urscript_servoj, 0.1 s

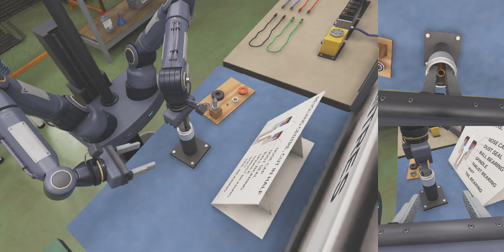R joints 11 15 -8 100 49 72 -116, 467 -184 244, 24 86 -45, 96 -27 0, 80. L joints -7 44 39 84 -42 80 57, 461 3 163, 0 1 -100, 0 -100 -1, 15. Torso joints 505. Base. Camera 850 -328 832, -45 41 -79, 79 60 -14
servoj([0.1954, 0.2673, -0.1439, 1.7499, 0.8570, 1.2594, -2.0207]) # right
rq_move(70) # right
servoj([-0.1283, 0.7599, 0.6863, 1.4718, -0.7320, 1.3883, 0.9876]) # left
rq_move(221) # left
set_torso([0.505])
set_base([0.000, 0.000, 0.0000])

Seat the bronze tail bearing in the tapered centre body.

servoj([-0.1278, 0.7606, 0.6855, 1.4727, -0.7322, 1.3873, 0.9875]) # left
rq_move(186) # left
set_base([0.000, 0.000, 0.0002])
